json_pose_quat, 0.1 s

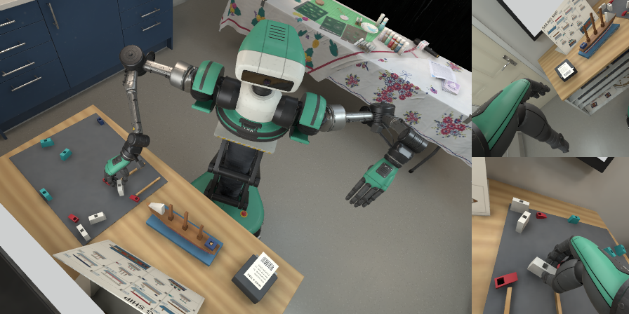R 404 -431 53, 15 11 -98, 60 -80 0, 12, tips 16 33 124, 20 61 125, 4 60 125, -12 55 122, -28 58 109. L 297 411 364, 0 0 -100, -87 49 1, 96, tips 15 12 123, 21 -106 124, 4 -106 125, -13 -107 122, -28 -104 102. Base. Camera 894 -8 1146, -59 -1 -81, -25 95 17
{"right": {"position": [0.404, -0.431, 0.053], "rotation": [0.029, -0.944, -0.315, -0.088], "gripper": 0.012, "thumb": [0.016, 0.033, 0.124], "index": [0.020, 0.061, 0.125], "middle": [0.004, 0.060, 0.125], "ring": [-0.012, 0.055, 0.122], "little": [-0.028, 0.058, 0.109]}, "left": {"position": [0.297, 0.411, 0.364], "rotation": [0.001, 0.504, -0.864, -0.003], "gripper": 0.096, "thumb": [0.015, 0.012, 0.123], "index": [0.021, -0.106, 0.124], "middle": [0.004, -0.106, 0.125], "ring": [-0.013, -0.107, 0.122], "little": [-0.028, -0.104, 0.102]}, "base": [0.000, 0.000, 0.000]}

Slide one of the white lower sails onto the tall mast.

{"right": {"position": [0.403, -0.431, 0.068], "gripper": 0.000, "thumb": [0.016, 0.044, 0.121], "index": [0.021, 0.052, 0.123], "middle": [0.004, 0.055, 0.123], "little": [-0.027, 0.057, 0.109]}, "left": {"position": [0.297, 0.412, 0.364]}}
